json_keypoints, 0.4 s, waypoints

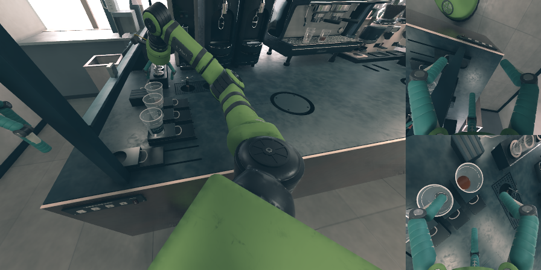R 596 -468 1138, 47 -21 -86, 61 -62 49, 102. L 450 -1 1204, 0 0 -100, 0 100 0, 102. Camera 94 -66 1399, 37 -56 -74, -83 -56 0
{"right": {"points": [539.6, -442.1, 1240.4, 558.9, -430.0, 1107.7, 633.3, -505.8, 1167.6]}, "left": {"points": [450.2, -1.0, 1323.6, 450.1, 60.0, 1203.6, 450.2, -62.0, 1203.7]}}

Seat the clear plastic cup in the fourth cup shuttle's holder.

{"done": true}
